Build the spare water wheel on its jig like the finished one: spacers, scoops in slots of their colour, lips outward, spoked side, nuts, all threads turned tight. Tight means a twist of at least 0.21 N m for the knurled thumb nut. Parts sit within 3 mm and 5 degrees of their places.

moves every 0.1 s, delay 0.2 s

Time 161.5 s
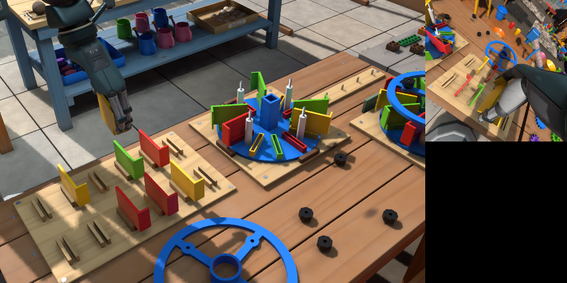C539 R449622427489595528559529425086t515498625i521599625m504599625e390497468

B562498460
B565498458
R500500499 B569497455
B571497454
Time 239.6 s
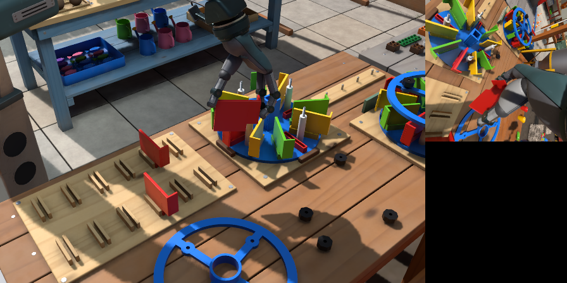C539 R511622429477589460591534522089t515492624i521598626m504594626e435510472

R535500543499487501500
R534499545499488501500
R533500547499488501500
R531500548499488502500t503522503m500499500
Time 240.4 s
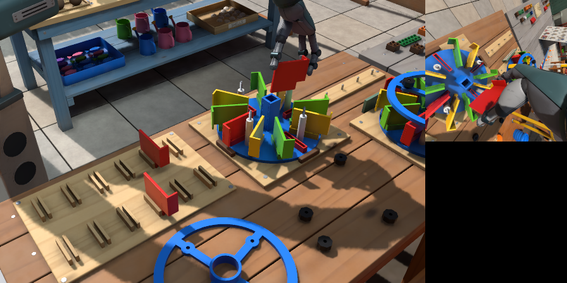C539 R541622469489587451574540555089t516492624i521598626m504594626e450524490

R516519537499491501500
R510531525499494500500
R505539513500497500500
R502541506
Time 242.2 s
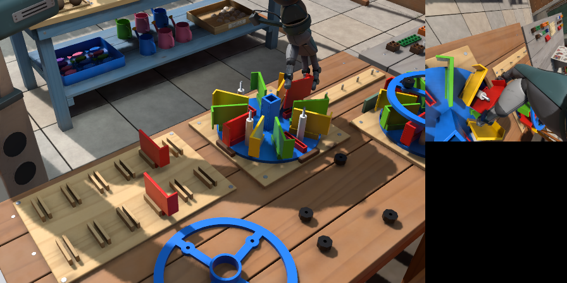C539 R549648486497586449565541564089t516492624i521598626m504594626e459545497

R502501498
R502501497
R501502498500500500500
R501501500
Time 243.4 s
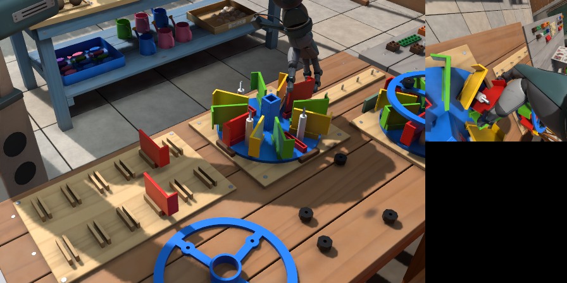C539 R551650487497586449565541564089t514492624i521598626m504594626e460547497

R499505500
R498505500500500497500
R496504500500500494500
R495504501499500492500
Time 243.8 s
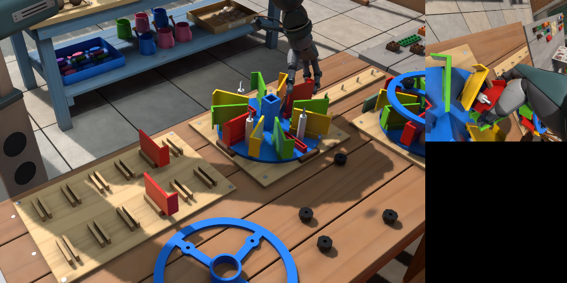C539 R551651487497586449565541564089t515492624i521598626m504594626e460548497

R496504501499499494500
hold
R499503500500500500500
hold
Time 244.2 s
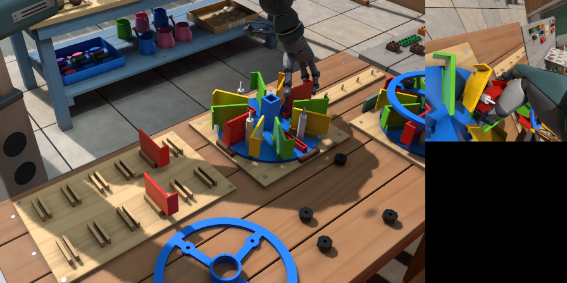C539 R549652487505585448568535564089t513492624i521598626m504594626e459543498

hold
R500500500t506522503i499489502
hold
hold
hold
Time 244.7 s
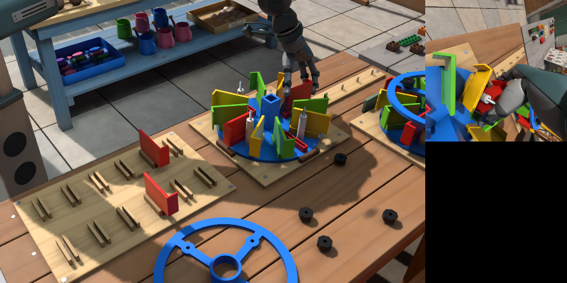C539 R549652487505585448568535564089t513492624i521598626m504594626e459543498

hold
R500500500
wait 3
Rt503514502i499493501
Rt501503501i500499500
Rt500498500i500502500m500502500
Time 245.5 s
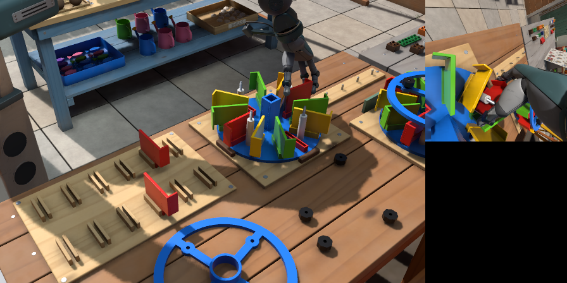C539 R549652487505585448568535565089t514491624i521598627m504593626e459543498

Rt500497500m500504500
Rt501498500m500505500
hold
hold
Rt500501500i500504499m500506500
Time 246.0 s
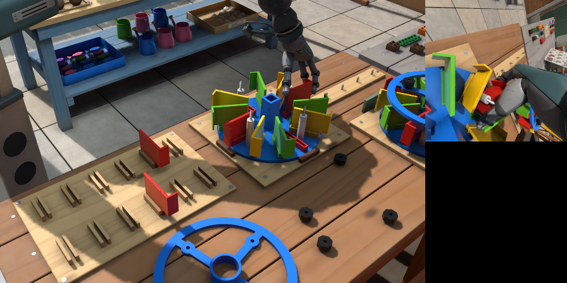C539 R549652487505585448568535564096t514487623i521598627m504597626e459543498

hold
R499499499t500501501i500504499
R499494499i500503499
R499479499
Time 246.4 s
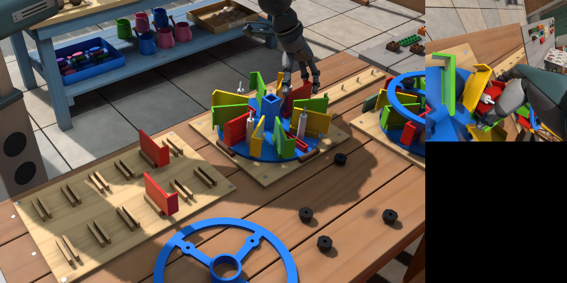C539 R549652487505585448568535564096t514488623i521602626m504603626e459543498

R498464497500501500500
R493455492501504500500
R487457485503509501500t500501500
R479470476505514501500
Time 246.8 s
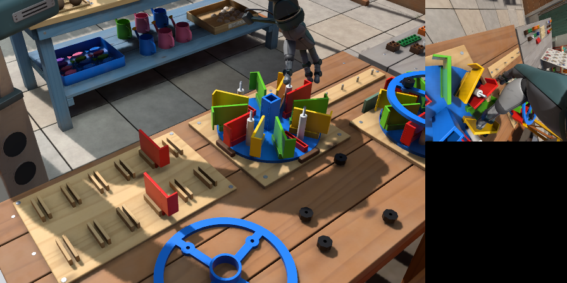C539 R549641486505585448569535564096t515489623i521602625m504604626e457536497

R473485470506517501500
R471495469506518501500
R470498470506518501500
R469499471506518501500
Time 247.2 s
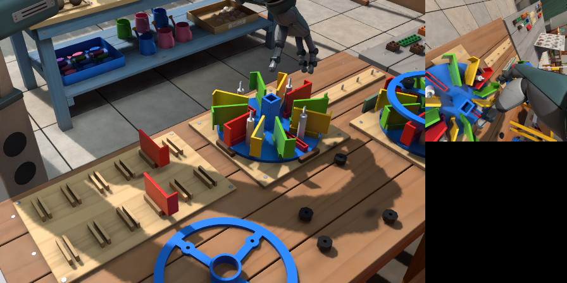C539 R539630476494589455581531550096t515489623i521602625m504604626e451523493

R469499472505518500500
R469500473505518500500
R468500474505518501500
R468500476505518501500
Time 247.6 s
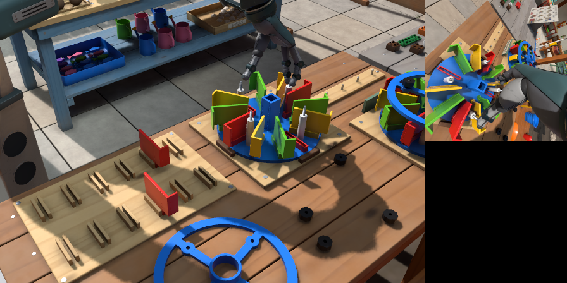C539 R525630465483592465591528530096t515490623i521602625m504604626e445516487

R468500477505518500500
R467500478505518500500
R466499479505518500500
R466499481505518500500
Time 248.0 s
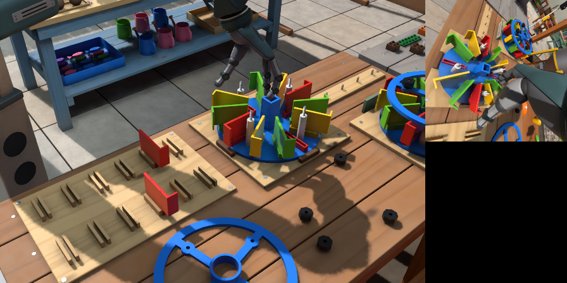C539 R512630455475595479596527506096t515490623i521602625m504604626e439510482

R466500482505518499500
R467500483505518499500
R466500484505518500500
R466500486505518500500
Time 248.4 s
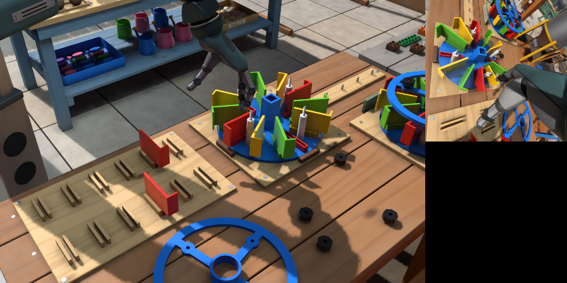C539 R497630448473596493595526482096t515490623i521602625m504604626e433505478

R466499487505518499500
R466500488504518499500
R466501489504518499500
R465503490505519499500
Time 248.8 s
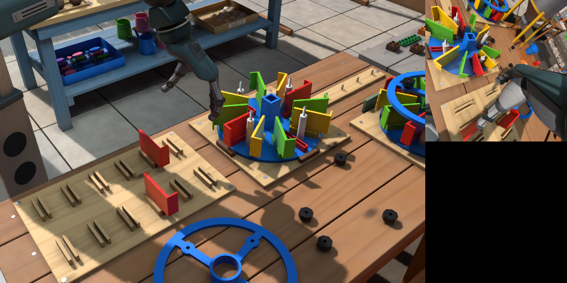C539 R483630443474596507587527459096t515490623i521602625m504604626e426501475

R466507492504518499500
R469518493504516499500
R475527495503513499500
R485529497502508500500
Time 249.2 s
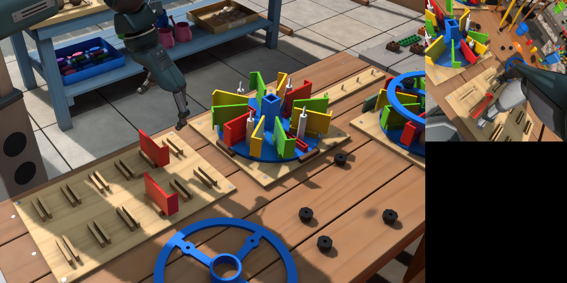C539 R469633440480596520574528439096t515490623i521602625m504604626e420498472

R493524498
R498513499
hold
hold
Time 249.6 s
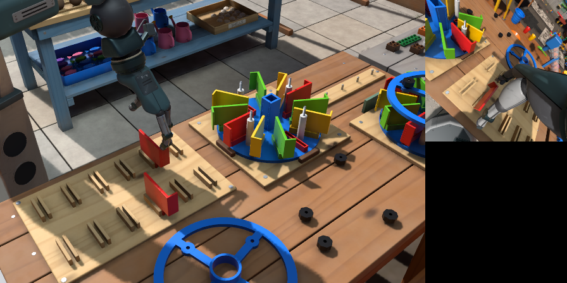C539 R464643440482595524568530433096t515490623i521602625m504604626e423503466

R500508499
R500517499
R501522499
R501521500499500499500
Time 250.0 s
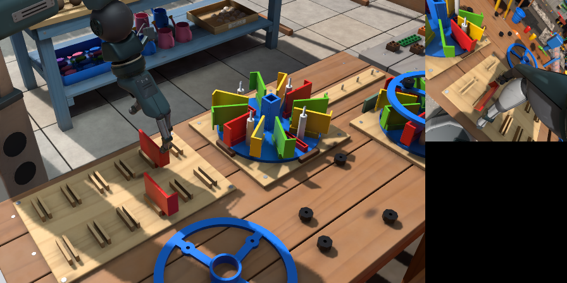C539 R464646439482595524568530433096t515490623i521602625m504604626e424505465

R501519500
R500515500
R500508500
hold
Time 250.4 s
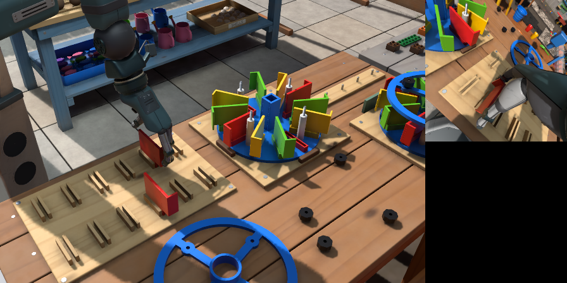C539 R464655439483596524568529433096t515490623i521602625m504604626e429512461

R500500500
Rt501502501i501490500m500489500
hold
Rm500490499
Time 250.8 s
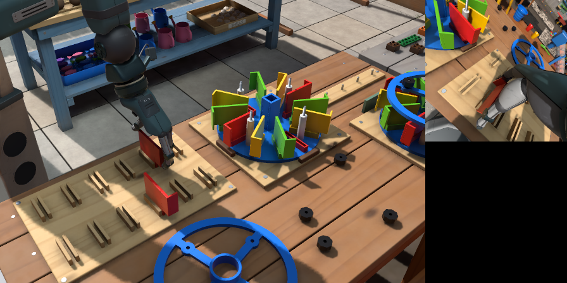C539 R464656439483596524568529433096t515489623i521602625m504604626e430513460

Rt500511503i500502501m500505500
Rt499520504i499498502m500504500
Rt499526504i499491502m501500500
Rt500519503i499487502
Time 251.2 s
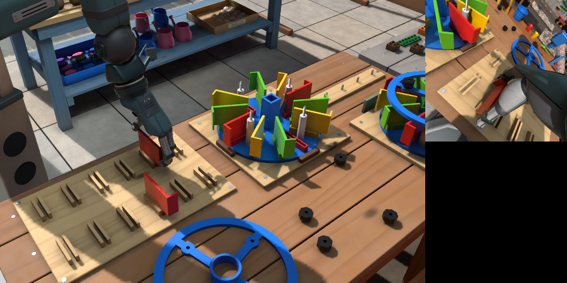C539 R464656439483596524568529433092t515491624i521599626m504597626e430513460

Rt500518502i500484502m500493500
hold
hold
R500484500m500495500
R500467500
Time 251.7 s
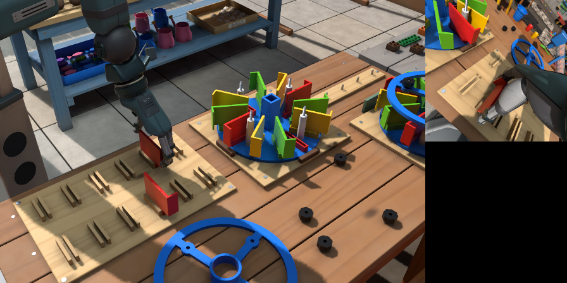C539 R464656439483596523568529433088t515495625i521599626m504598625e430513460

R501454501499495502500
R503451501499488505500
R505458500498477509500
R507470499497467511500
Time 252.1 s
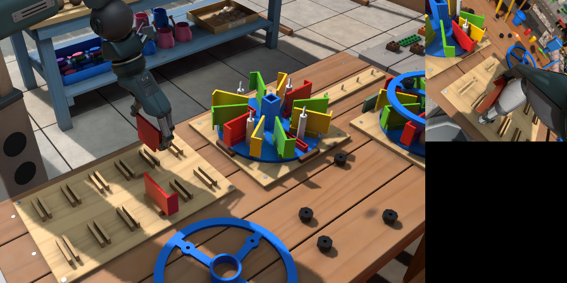C539 R464641439480596522571529436087t515496625i521599626m504598625e424505465

R507480499496462512500
R507486499497461512500
R506490500498461512500
R505492500499461511500
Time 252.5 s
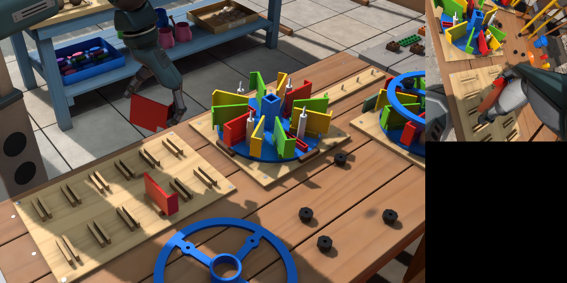C539 R466629438459591502588540473087t514496625i521599626m504598625e419498471

R504493500499461510500
R504494500500461509500
R503496500501460509500
R503496499502460509500
